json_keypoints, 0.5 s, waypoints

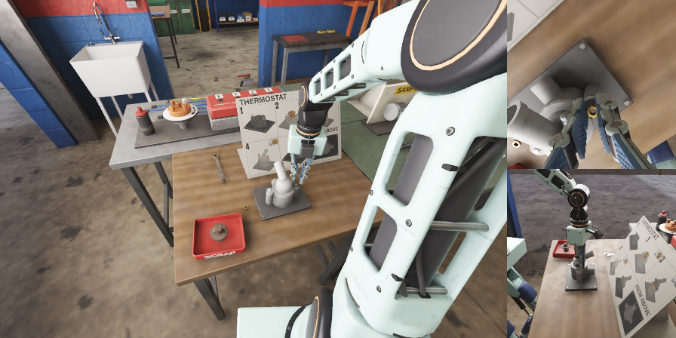R 456 -21 964, 0 0 -100, -14 -99 0, 12. Base. Camera 1 133 1459, 71 -1 -71, -2 -100 0
{"arm": {"points": [456.1, -20.7, 1083.6, 457.9, -4.8, 963.6, 453.4, -36.7, 963.6]}, "base": [0.0, 0.0, 0.000]}

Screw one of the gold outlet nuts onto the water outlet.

{"arm": {"points": [455.0, -22.3, 1079.4, 458.8, -13.1, 959.4, 450.6, -31.4, 959.4]}}
